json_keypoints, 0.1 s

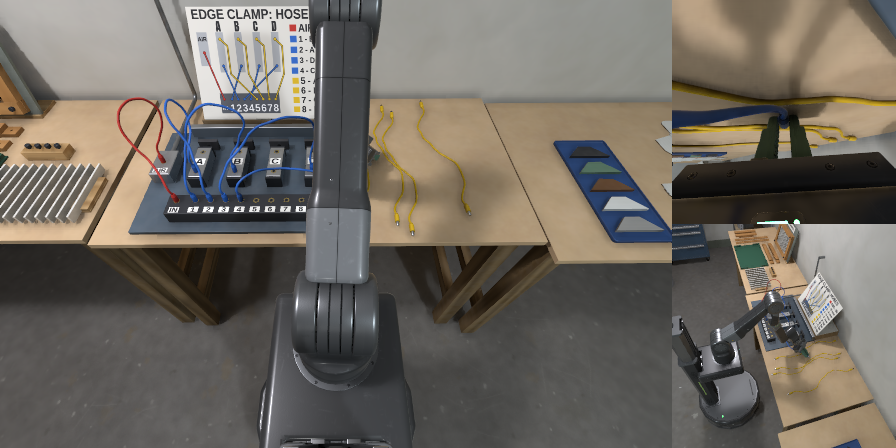R 642 -118 836, 46 -55 -70, 77 64 0, 12. Base. Head 0 55. Camera -96 0 1514, 57 0 -82, 0 -100 0
{"arm": {"points": [587.3, -52.4, 920.5, 629.5, -128.4, 836.3, 654.4, -107.8, 836.3]}, "base": [0.0, 0.0, 0.000], "head": [-0.001, 0.960]}

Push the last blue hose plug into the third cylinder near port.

{"arm": {"points": [587.3, -52.6, 933.6, 634.3, -124.7, 849.3, 649.7, -111.9, 849.4]}, "base": [0.0, 0.1, 0.000]}
